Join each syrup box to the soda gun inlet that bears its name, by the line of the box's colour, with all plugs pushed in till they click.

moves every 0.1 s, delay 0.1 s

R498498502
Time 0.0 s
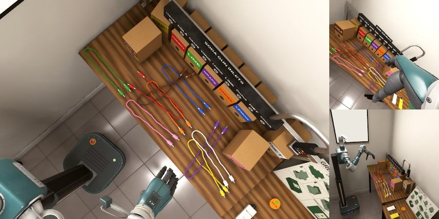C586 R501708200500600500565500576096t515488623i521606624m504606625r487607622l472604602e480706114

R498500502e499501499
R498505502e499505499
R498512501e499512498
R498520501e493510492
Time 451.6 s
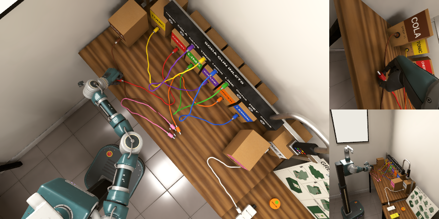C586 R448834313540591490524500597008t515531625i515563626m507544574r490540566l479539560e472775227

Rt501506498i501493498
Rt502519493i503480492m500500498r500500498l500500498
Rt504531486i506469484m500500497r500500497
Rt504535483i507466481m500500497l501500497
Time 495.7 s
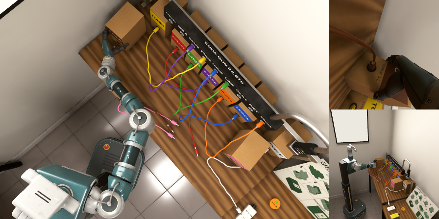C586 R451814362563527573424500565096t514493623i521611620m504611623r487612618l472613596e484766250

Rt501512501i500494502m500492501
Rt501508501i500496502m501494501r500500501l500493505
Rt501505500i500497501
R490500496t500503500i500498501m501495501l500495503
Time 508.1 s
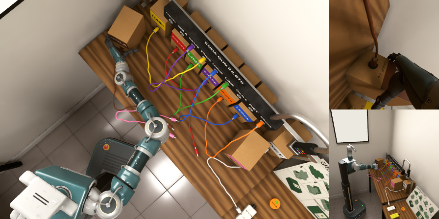C586 R458814357542528586410500544096t515468611i521625611m504625613r487625609l471620589e501765242

Rt500511507i500488508m500488508r500488508
Rt500509506i500495504m500488508r500500501
Ri500503498m500488506r500504497
Rt500503502i500504497m500501499
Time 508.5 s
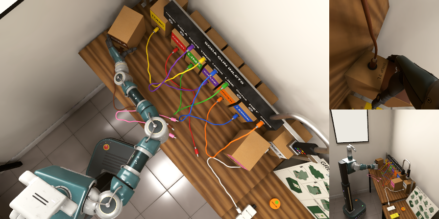C586 R457814357542528587410500543096t515480619i521618617m504613622r487618615l472618591e501765242

Rt500503502
Rt500506504
Rt500507503
Rm500499500
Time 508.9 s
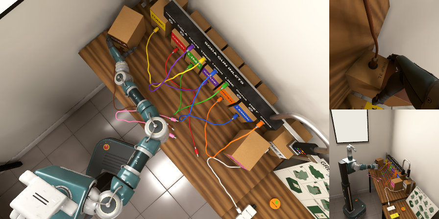C586 R458814357542528586410500544096t515485622i521621614m504617620r487622612l471619590e501765242

Rt500507502i500495502m500496501r500499501l500498502
hold
Rm500495501
Rr500498501
hold
Rt499506502
hold
Rt500509502i500497502m500495501
R500500499
R500500498t500511503i499495503m500494502
R500499498
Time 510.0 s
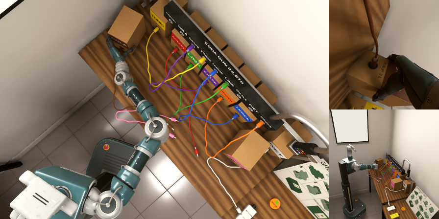C586 R458814357542528586410501544096t516490623i521619615m504616620r487621613l471619590e501765242

R500499498500501500500t499511503i500494503m500492502r501498501l500498502
Rt500514503i500493503
hold
Rt500516503i500492503m501491502r500498501
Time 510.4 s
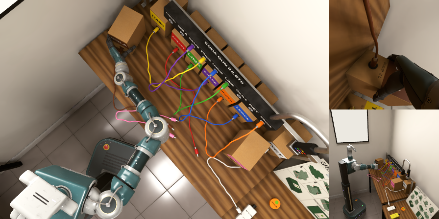C586 R457814356542528586410501544096t515492624i521618616m504616620r487620613l472619591e501764242

hold
Rt499516503i500492504m501490502r500497501l500498502
hold
Rt499517503i500491504m500489502
R498500498500501501500
R495500496500502501500t499519503i500489504m500488502l500497502
R491500494500503500500
R489500493500503500500t500521503i500489504m501488502l500497503
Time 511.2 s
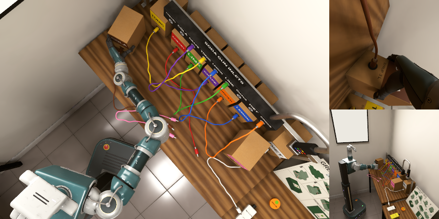C586 R457814356544528586411500546096t514494624i521617616m504615621r488618614l472618592e501765242

R487500492500503500500
R485500491500502500500t500523503m501488502r500499501l499499501
R483500490500501500500
R480500489500501500500t501525502i500491503m501488502r500499501
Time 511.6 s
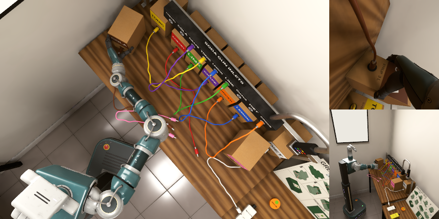C586 R456814355549527583414500551096t513495624i521614618m504614621r488617615l471615594e500764243

R480500489t502527502m501487502r500498501
Rt502530502i499488504m500491501r500498501l500498501
Rt502531502m500491501r500498501
Rt502532501i500487504m500490501r500498501l501499501
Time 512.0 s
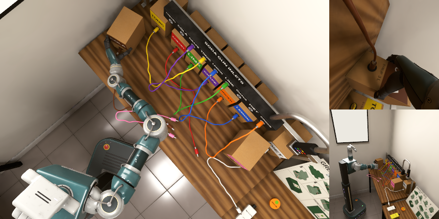C586 R454814354551527582415500552096t513496624i520614618m504614621r488615616l471614595e499765244

Rt503534501r500498501
hold
Rt502536501i500486505m501489502r500498501l500498501
Rt501526502i500490503m500492501l500499501
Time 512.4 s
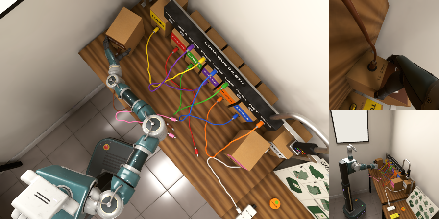C586 R453814353551527582415501553096t514496624i521614618m504613621r488615616l472614595e498765244

R493500496t500507501i500497501m500498500r500499500l499500500
R497500498t500500499i500501499m500501499r500501499l501500500
R501500499t500499500i500502499m500502499r500502499l500502498
R504500500500499501500t500499499i500503498m500503498r500503498
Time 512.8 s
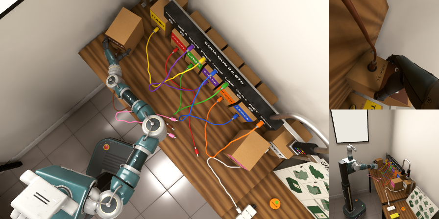C586 R452814353550527583414500551096t514493623i520614617m504614620r488615616l473613596e498765244

Rt500498499i500503498m500503498r500504498e500498501
R501499499t500493497i500507494m500507494r500507495l498507493
R495496493t499483493i500512491m500507494r500507495
R490493485499501500500t499482493i500509494l498506494
